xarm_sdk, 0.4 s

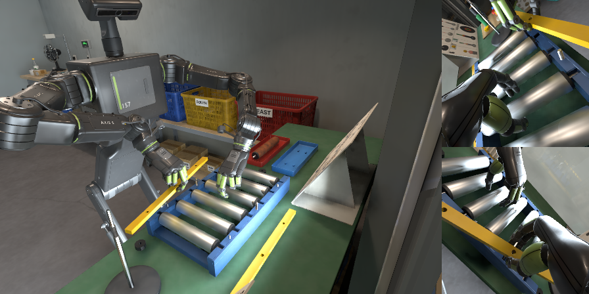R 365 -97 113, -1 1 -100, 97 25 -1, 17, tips 14 30 125, 23 61 125, 5 61 124, -10 43 56, -22 41 51. L 484 34 69, 1 1 -100, -1 100 1, 49, tips 15 -14 124, 24 -79 126, 7 -79 125, -10 -40 65, -21 -39 59. Base. Camera 916 -529 562, -57 70 -43, 79 61 -6
right.set_servo_cartesian([365.2, -96.6, 112.7, -179.5, -0.7, 104.6])
right.set_gripper_position(146)
right.move_thumb(13.9, 29.6, 124.6)
right.move_index(23.4, 61.4, 124.9)
right.move_middle(5.4, 60.9, 124.2)
right.move_ring(-10.0, 43.1, 56.0)
right.move_little(-22.0, 41.5, 50.8)
left.set_servo_cartesian([483.8, 33.6, 69.0, 179.5, 0.4, -179.3])
left.set_gripper_position(438)
left.move_thumb(14.7, -14.2, 124.3)
left.move_index(23.7, -78.9, 125.6)
left.move_middle(6.5, -78.6, 125.1)
left.move_ring(-9.9, -40.3, 65.2)
left.move_little(-21.1, -39.1, 59.0)
base.move(0.0, 0.0, 0.0)

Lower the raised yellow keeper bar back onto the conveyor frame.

right.set_servo_cartesian([365.1, -96.5, 114.0, -179.5, -0.7, 104.6])
right.set_gripper_position(16)
right.move_thumb(14.7, 51.0, 117.6)
right.move_index(22.4, 52.9, 122.1)
right.move_middle(5.1, 47.2, 117.1)
right.move_ring(-10.2, 42.5, 55.8)
right.move_little(-21.5, 41.5, 51.1)
left.set_servo_cartesian([483.3, 41.7, 106.5, 179.4, 0.3, -175.0])
left.set_gripper_position(439)
left.move_thumb(14.7, -14.4, 124.3)
left.move_index(23.6, -79.7, 125.7)
left.move_middle(6.6, -78.8, 125.2)
left.move_ring(-9.9, -40.5, 65.5)
left.move_little(-21.0, -39.2, 59.7)
base.move(-0.1, -0.1, 0.0)
